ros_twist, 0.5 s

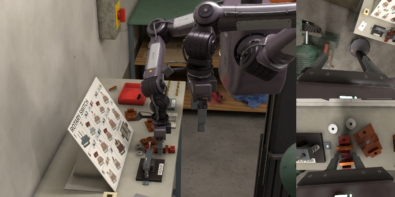R 355 -86 19, 0 0 -100, -9 -100 0, 44. L 285 387 446, 0 0 -100, 0 -100 0, 110. Base. Camera 467 1434 1068, -4 -88 -47, -100 5 -2

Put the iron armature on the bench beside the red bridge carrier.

right_twist: {linear: {x: 0.029, y: 0.062, z: 0.166}, angular: {x: -0.01, y: 0.01, z: 0.75}}
right_gripper: {position: 0.044}
left_twist: {linear: {x: 0.000, y: -0.001, z: 0.000}, angular: {x: 0.00, y: 0.00, z: 0.00}}
left_gripper: {position: 0.110}
cmd_vel: {linear: {x: 0.000, y: 0.000}, angular: {z: 0.000}}
